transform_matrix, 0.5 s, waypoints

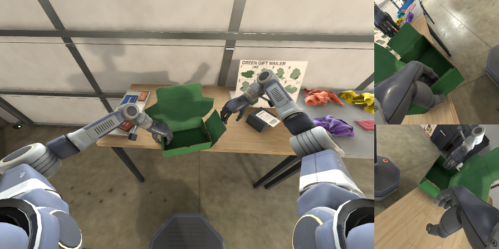R 573 -231 905, 0 0 -100, -22 97 0, 52, tips 15 13 124, 21 80 126, 4 80 125, -12 81 122, -28 82 110. L 487 123 832, 0 0 -100, -5 100 0, 22, tips 15 -27 125, 21 -65 126, 4 -65 126, -12 -66 121, -28 -70 109. Base. Head 0 49. Camera 113 0 1401, 66 0 -75, 0 -100 0
right matrix: -0.975 -0.223 -0.001 0.573 -0.223 0.975 0.002 -0.231 0.001 0.003 -1.000 0.905; gripper: 0.052; thumb: 0.015 0.013 0.124; index: 0.021 0.080 0.126; middle: 0.004 0.080 0.125; ring: -0.012 0.081 0.122; little: -0.028 0.082 0.110
left matrix: -0.999 -0.050 -0.003 0.487 -0.050 0.999 -0.001 0.123 0.003 -0.001 -1.000 0.832; gripper: 0.022; thumb: 0.015 -0.027 0.125; index: 0.021 -0.065 0.126; middle: 0.004 -0.065 0.126; ring: -0.012 -0.066 0.121; little: -0.028 -0.070 0.109
base: 0.000 0.000 0.000
head: 0.001 0.852

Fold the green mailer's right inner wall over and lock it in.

right matrix: -0.975 -0.223 -0.001 0.556 -0.223 0.975 0.003 -0.162 0.001 0.003 -1.000 0.915; little: -0.028 0.082 0.109
left matrix: -0.999 -0.050 -0.003 0.487 -0.050 0.999 -0.001 0.124 0.003 -0.001 -1.000 0.832; gripper: 0.009; thumb: 0.015 -0.030 0.125; index: 0.021 -0.053 0.126; middle: 0.004 -0.054 0.126; ring: -0.012 -0.056 0.121; little: -0.028 -0.059 0.109
head: 0.002 0.851
